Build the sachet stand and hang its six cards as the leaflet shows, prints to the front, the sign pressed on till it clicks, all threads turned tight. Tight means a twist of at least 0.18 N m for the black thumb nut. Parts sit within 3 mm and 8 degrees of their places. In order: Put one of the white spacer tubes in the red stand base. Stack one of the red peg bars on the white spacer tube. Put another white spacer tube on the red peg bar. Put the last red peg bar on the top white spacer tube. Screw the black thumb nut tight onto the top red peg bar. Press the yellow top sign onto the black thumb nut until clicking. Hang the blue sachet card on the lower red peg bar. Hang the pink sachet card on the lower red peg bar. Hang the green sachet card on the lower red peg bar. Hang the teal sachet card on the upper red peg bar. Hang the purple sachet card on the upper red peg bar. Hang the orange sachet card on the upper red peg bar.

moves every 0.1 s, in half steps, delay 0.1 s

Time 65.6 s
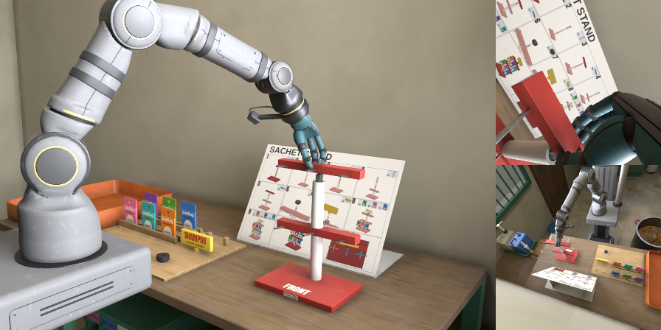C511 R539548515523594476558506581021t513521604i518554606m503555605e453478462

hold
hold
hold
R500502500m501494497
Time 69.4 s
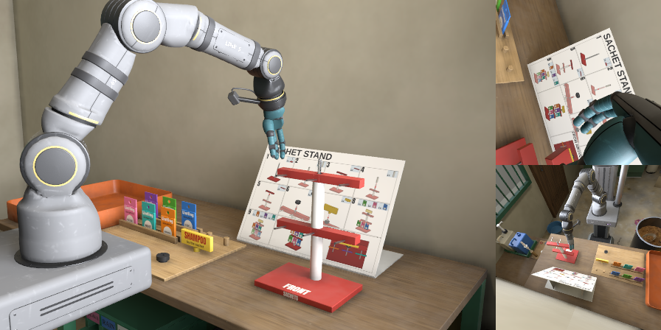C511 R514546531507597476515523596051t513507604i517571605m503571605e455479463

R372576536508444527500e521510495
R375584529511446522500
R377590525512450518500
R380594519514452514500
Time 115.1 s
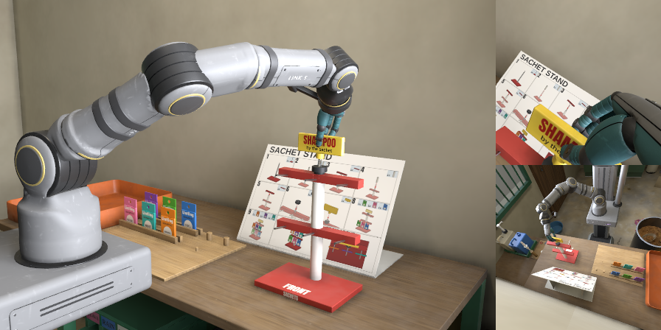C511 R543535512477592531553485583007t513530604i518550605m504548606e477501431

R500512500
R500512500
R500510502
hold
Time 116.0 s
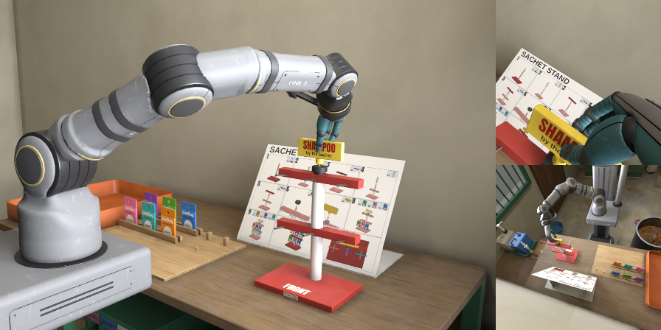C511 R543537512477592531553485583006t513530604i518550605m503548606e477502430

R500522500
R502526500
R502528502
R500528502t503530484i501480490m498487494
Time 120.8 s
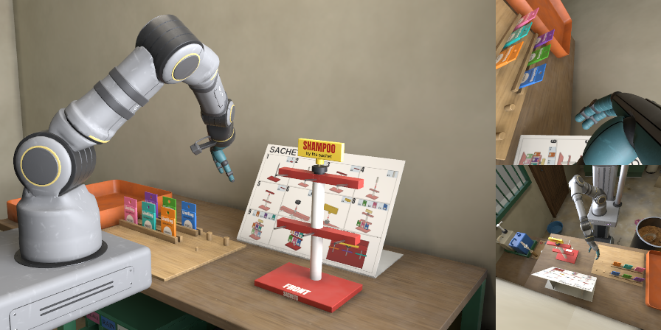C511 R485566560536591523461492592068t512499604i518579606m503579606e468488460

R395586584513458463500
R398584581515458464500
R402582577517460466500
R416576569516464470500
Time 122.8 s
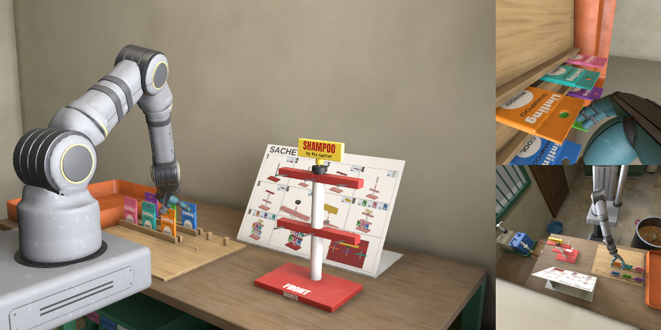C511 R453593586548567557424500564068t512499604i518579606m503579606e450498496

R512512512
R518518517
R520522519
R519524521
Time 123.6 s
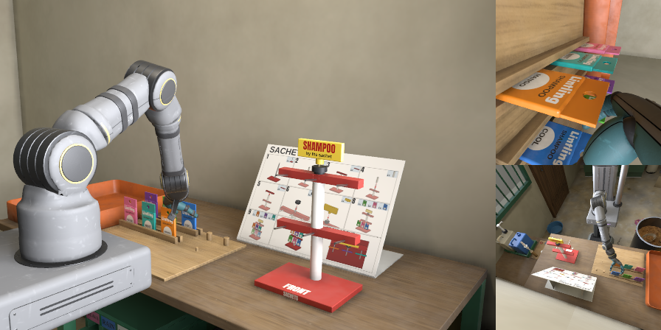C511 R458600592548567557423500564068t512499604i518579606m503579606e454507500

R507506505
hold
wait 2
R500500500t500505500i500496500m500496500
R502500500
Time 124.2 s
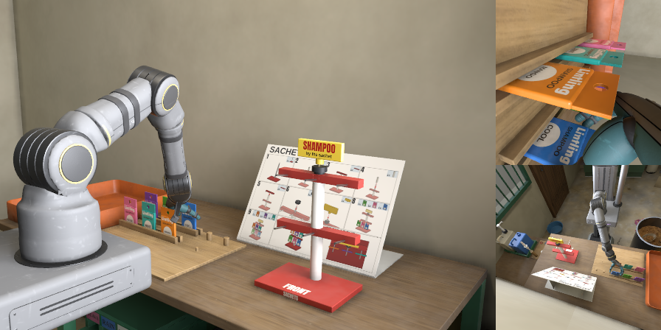C511 R459601593548567557424500564066t512500604i518578606m503579606e454508500

Rt500505500m500495500
Rt500505500i500496500m500495500
Rt500505500i500496500m500495500
Rt500505500i500496500m500495500
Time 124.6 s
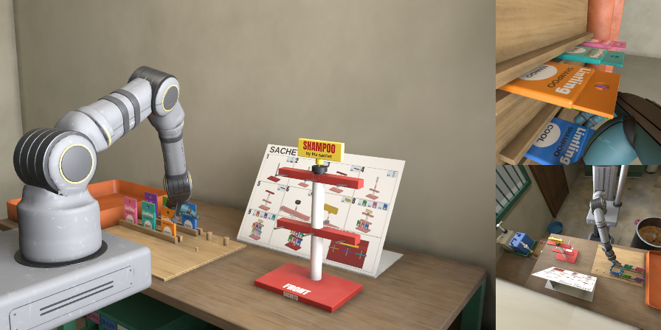C511 R459601593548567557424500564056t513505604i518574606m503573606e454508500

Rt500501500i500501500m500500499
Rt500505500i500498500m500499499
Rt500509500i500495500m500498500
hold
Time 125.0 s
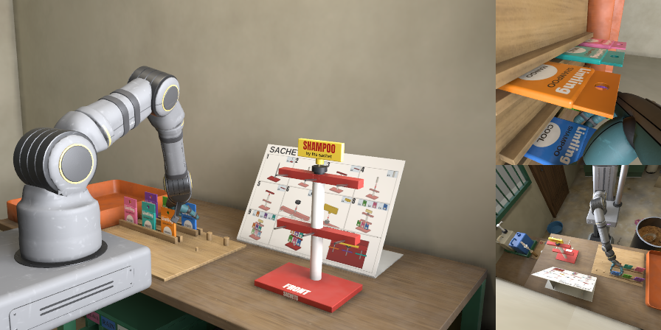C511 R459601593548567557424500564053t512507605i518574605m503572605e454508500

R500490500i500494500m500497500
R500474500t501508500i500493500
R497458495
R493450489
R489450480
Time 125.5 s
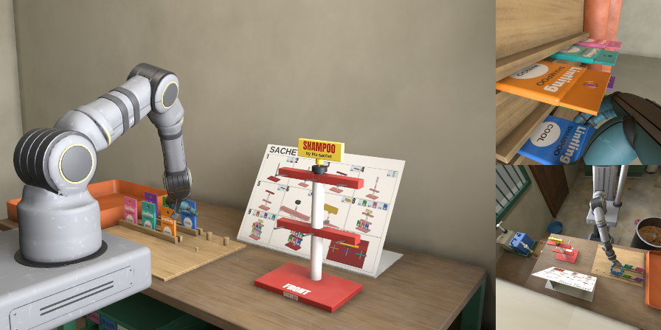C511 R459597593548567557424500564052t513507605i518573605m503571605e453504498

R486458468
R499470451
R523482435
R554490417498500502500
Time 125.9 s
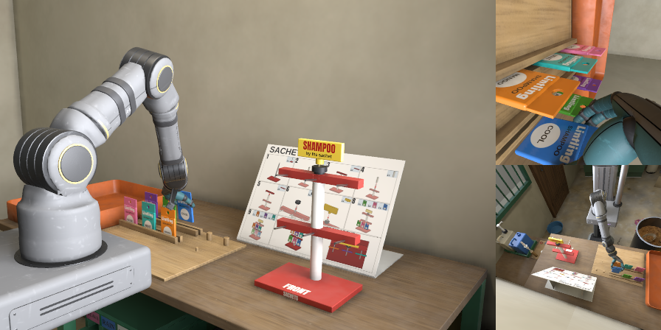C511 R457590587548567557424500564052t513507605i518573605m503570605e452496493

R577496400
R591498386497500504500e553476425
R592500378497498504500
R591500373495498503500
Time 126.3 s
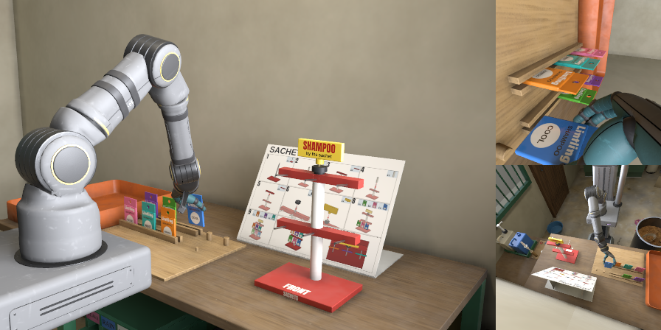C511 R470590570547568556423500564052t513507605i518573605m503570605e460492482

R589500371
R587500371495500503500
R587500369
R583500368495500503500
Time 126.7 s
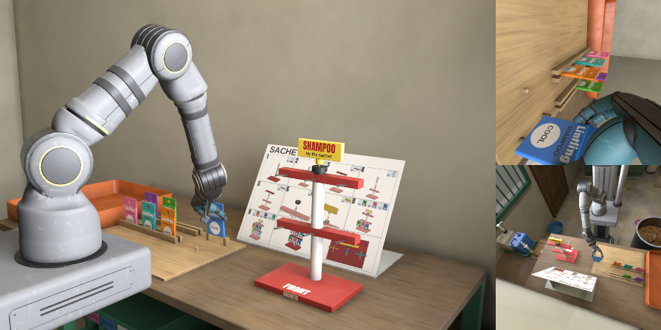C511 R485590549546570555423500564052t513507605i518573605m503570605e465488470

R581500366
R578500365495500503500
R576500363
R574500363
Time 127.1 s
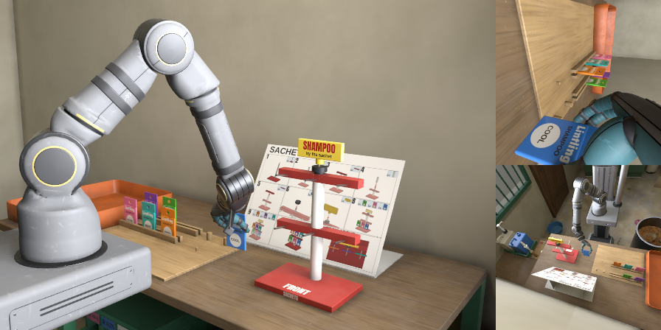C511 R499590526544572554423500564052t513507605i518573605m503570605e467487462

R574500363498498502500
R581500370495498503500
R592500378
R606500392495500503500
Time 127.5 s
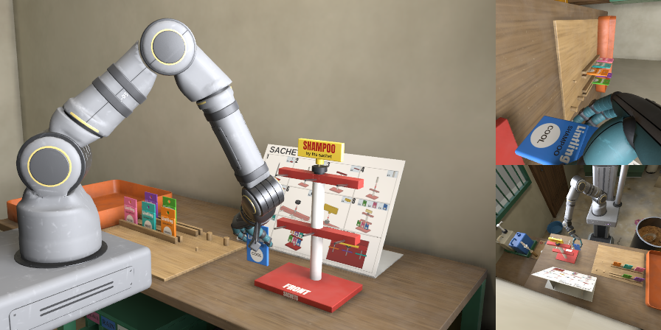C511 R512590504543573553422500563052t513507605i518573605m503570605e471490455

R618500406
R621500426496500501500
R616500448496500501500
R598500465
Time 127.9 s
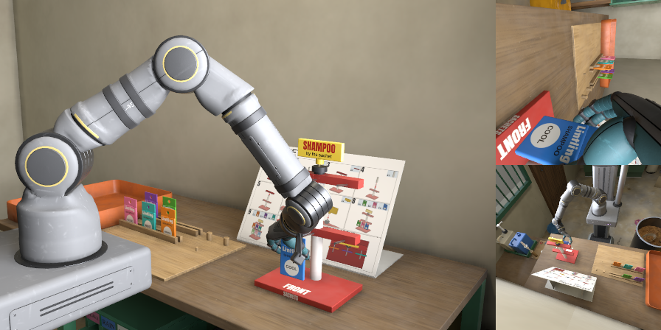C511 R532590488541575552422500563052t513507605i518573605m503570605e479500452

R573500480
R548498491
hold
hold
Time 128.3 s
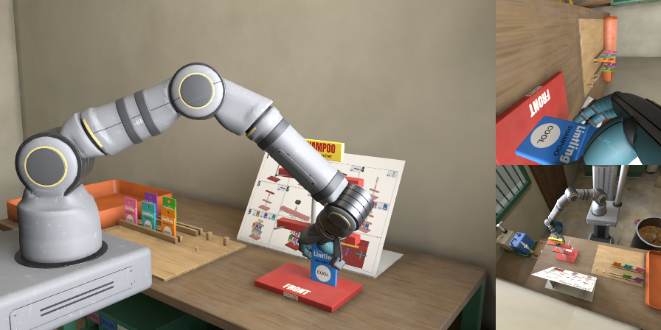C511 R544590485541576551422500563052t513507605i518573605m503570605e483507451

R502500500
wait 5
R500500502
hold
hold
R503498506500502500500
R507496509500506500500
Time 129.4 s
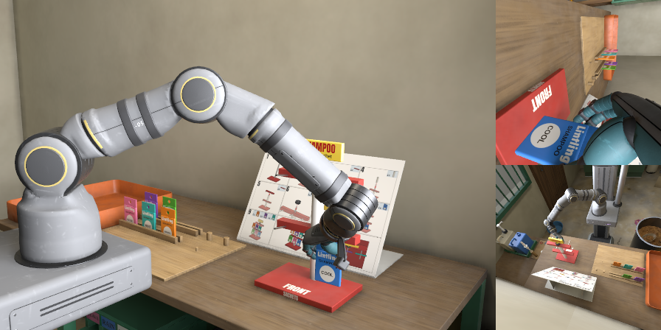C511 R544590485542575551422500563052t513507605i518573605m503570605e483508451

R509496511
R510496514498506500500
R512498516500506500500
R513498520e502506500
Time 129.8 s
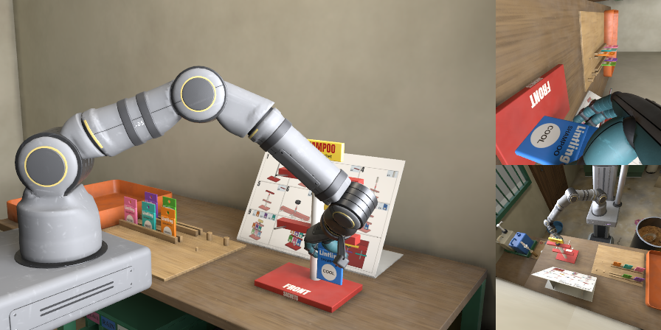C511 R546590486543576549424501565052t513507605i518573605m503570605e483507452

R515502522500502500500e506512501
R519502525t499508500i498493500m501499500
R519504525
R519504525
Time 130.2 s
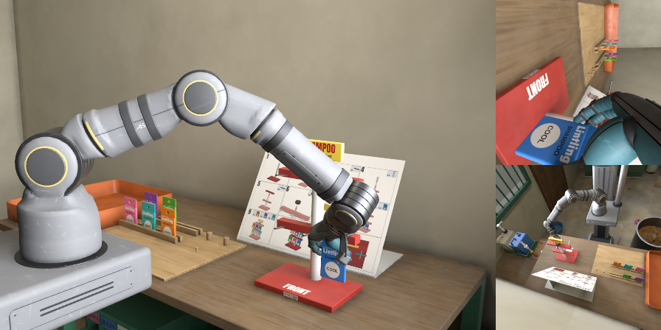C511 R549590490544576548425501567052t512507605i517573605m503570605e484510453

R515506520
R510506514
R505504507t502508499
hold
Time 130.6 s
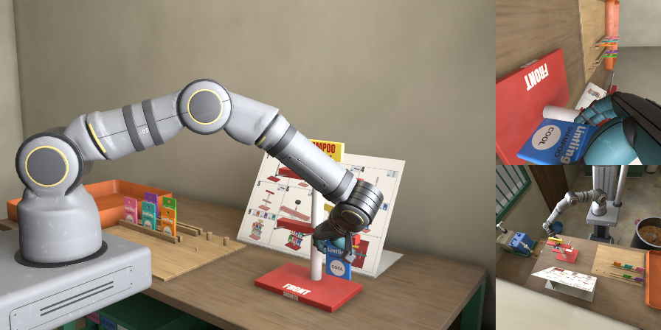C511 R551591493544576548425501566052t511507605i517573605m504570605e485513454

hold
hold
R502500502
hold
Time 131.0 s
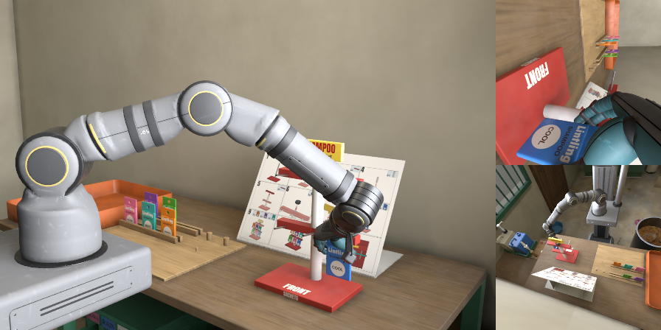C511 R551591493544576548425501567052t513507604i517573605m504570605e485513454

R502500502
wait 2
Rt500506500i500495500
Rt500502500i500498500m500499500
Rt500499500i500501500m500501500
Rt500499500i500501500m500502500
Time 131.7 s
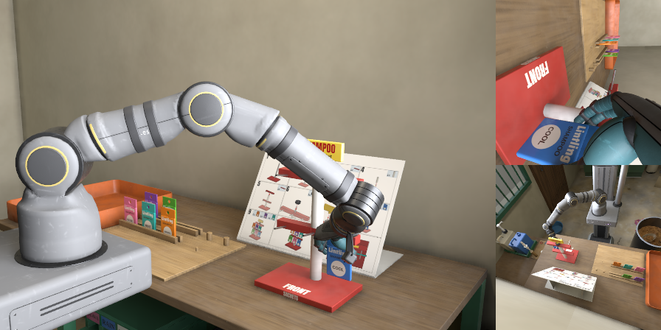C511 R551591494544576548425501567053t513507604i517574605m504570605e485513454

Rt500498500i500502500m500503500
Rt500498500i500502500m500503500
Rt500495500i500505500m500506500
Ri500503500
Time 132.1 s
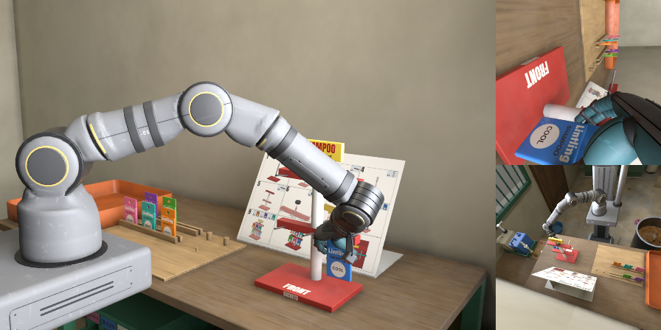C511 R551591494544576548425501567058t512504604i517576605m504573605e485513454

Rt500497500i500501500
Ri500498500
hold
R500500502
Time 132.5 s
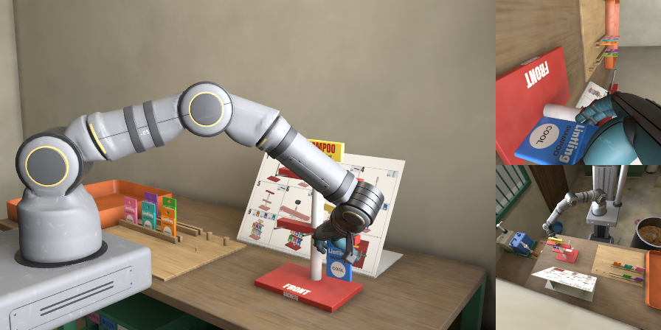C511 R551591494544576548425501567064t512501604i517578605m504578605e485513454

Ri501500500
hold
hold
hold
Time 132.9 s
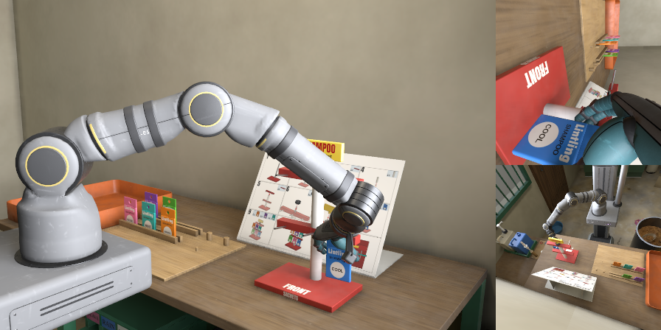C511 R551591494544576548425501567064t512501604i518577605m504578605e485513454

R489484492
R480470485
R467454479
R457448478498500502500
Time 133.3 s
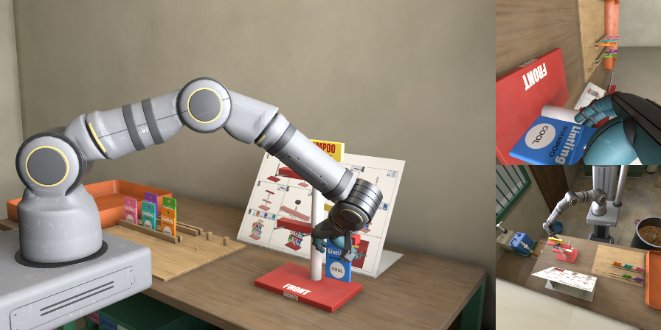C511 R549588492544576548425501567064t512501604i518577605m504578605e483508454

R439444487493500505500
R419442503488498510500
R396442522486498514500
R379446542484498514500
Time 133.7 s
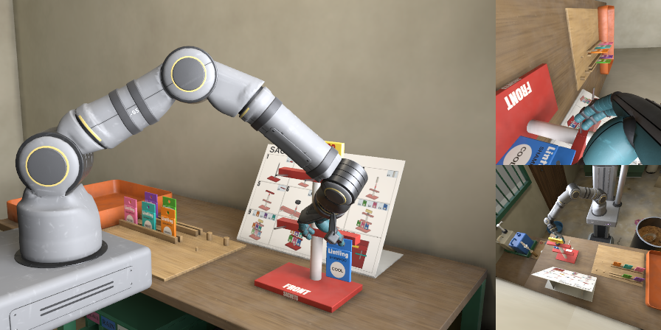C511 R539579491542579545425501567064t512501604i518577605m504578605e474494455

R374464565486498514500
R377484586488498510500
R383502601491498509500
R390510608493498507500
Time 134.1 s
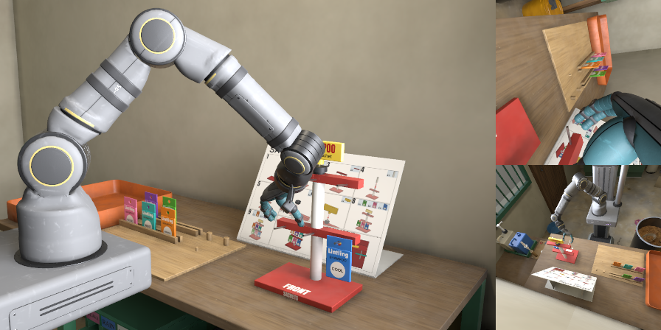C511 R518574501536585539425501566064t512501604i518577605m504578605e461482460

R391514612
R391516612497498504500e465484521
R390518610
R390518608
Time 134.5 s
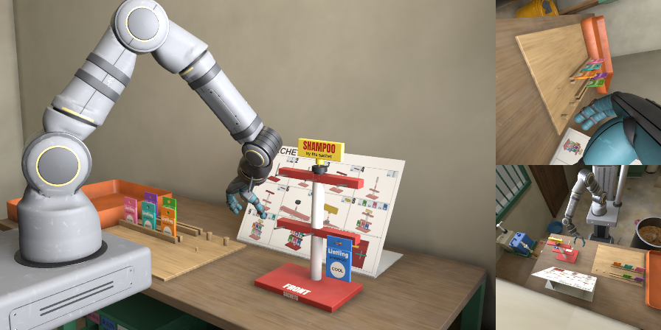C511 R499576520534587537424501565064t512501604i518577605m504578605e454479464

R388518605502498500500
R386518605504498499500
R387520603506498497500
R385520603507498495500
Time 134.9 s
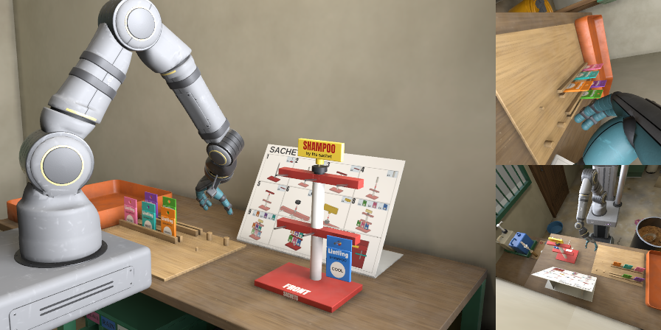C511 R480580538534586538424501565064t512501604i518577605m504578605e450478469

R383520601509500495500
R383520601509500493500
R383522599509500493500
R383522599509498493500
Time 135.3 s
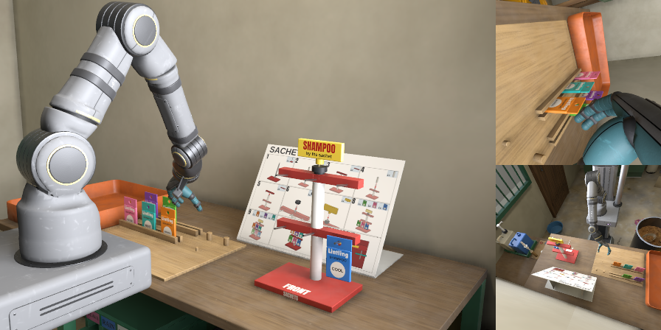C511 R460583555536583542424500565064t512501604i518577605m504578605e448481477

R381522598511498491500
R381522596511498491500
R381522596514500490500
R383522597514500490500
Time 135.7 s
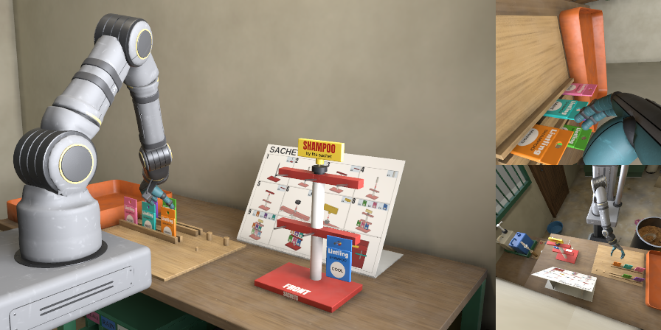C511 R440587572540579547423500564064t512501604i518577605m504578605e439486490

R383520597516500488500
R386520593516500488500
R395518584514500490500
R409514572513500492500
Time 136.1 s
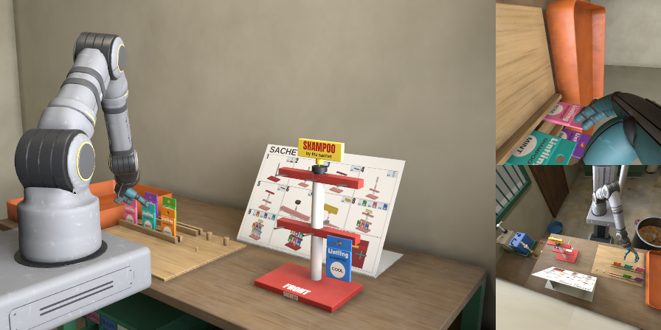C511 R420591588544572553423500564064t512501604i518577605m504578605e423494501

R434510555511500493500
R454506540509500495500
R477502523
hold
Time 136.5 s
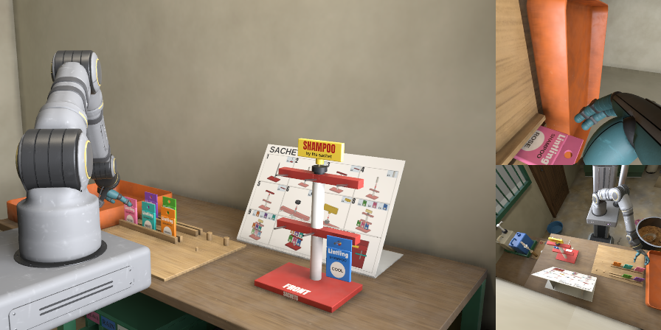C511 R408593597547568557423500564064t512501604i518577605m504578605e413500504

hold
hold
R502498500
hold
hold
R504498499
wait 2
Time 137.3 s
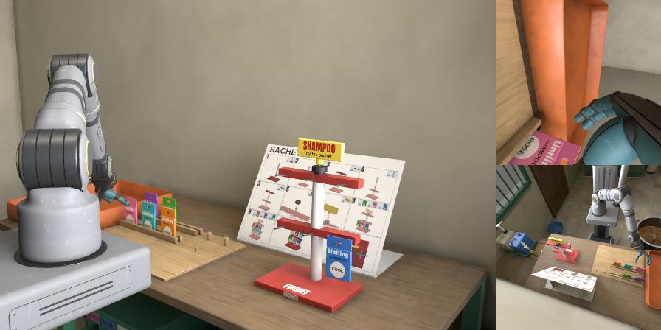C511 R407593598547567557423500564064t512501604i518577605m504578605e413501504

hold
R507506505t500498500i500502500m500502500
R513514510500500498500
R518520517
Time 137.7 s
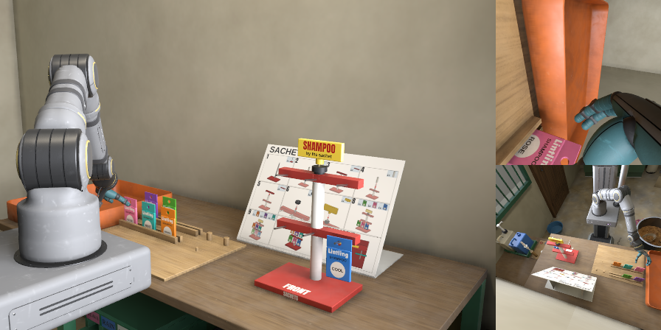C511 R408594599547567557423500564067t512499604i518579605m504579605e413502505

R520522517
R522524519
R521526521
R519524521
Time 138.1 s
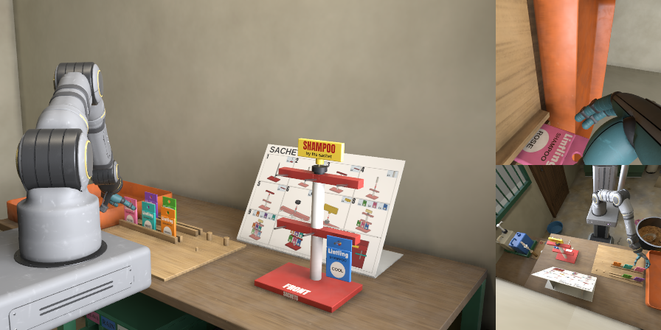C511 R411598602548567557423500564068t512499604i518579605m504579605e415506507

R518522519
R512514512
hold
hold
